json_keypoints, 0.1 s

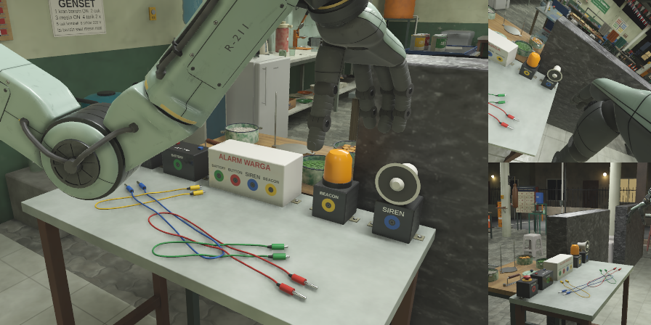R 566 -438 368, 0 0 -100, 100 0 0, 115, tips 19 -13 148, 27 125 149, 5 126 150, -16 126 145. Base. Camera 88 -747 524, 64 69 -35, 73 -68 0
{"arm": {"points": [565.9, -438.2, 487.9, 498.4, -438.0, 367.9, 633.6, -438.1, 367.9], "thumb": [19.3, -12.9, 147.5], "index": [27.3, 125.1, 149.1], "middle": [5.1, 125.7, 149.9], "ring": [-16.3, 126.1, 145.5]}, "base": [0.0, 0.0, 0.000]}

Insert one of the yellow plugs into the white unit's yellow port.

{"arm": {"points": [565.2, -437.9, 488.5, 497.6, -437.9, 368.5, 632.8, -438.0, 368.5], "thumb": [19.3, -12.8, 147.6]}, "base": [50.1, 1.3, 0.056]}
